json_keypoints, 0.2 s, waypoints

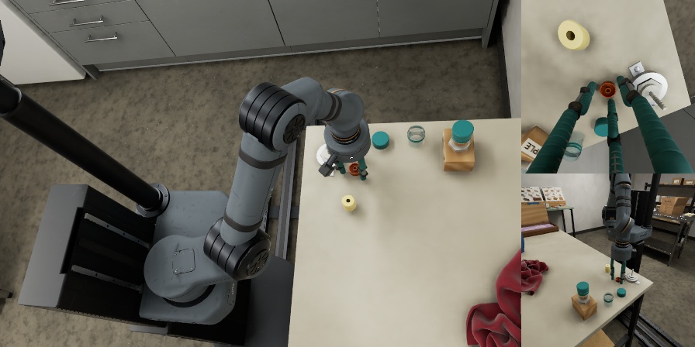R 406 320 18, 0 0 -100, -98 -17 0, 49. Base. Camera 522 -160 1116, -30 37 -88, 95 10 -28
{"arm": {"points": [406.6, 319.7, 137.7, 440.3, 325.6, 17.6, 372.6, 313.7, 17.7]}, "base": [0.0, 0.0, 0.000]}

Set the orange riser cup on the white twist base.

{"arm": {"points": [406.7, 319.8, 137.7, 430.6, 323.9, 17.7, 382.6, 315.4, 17.7]}}
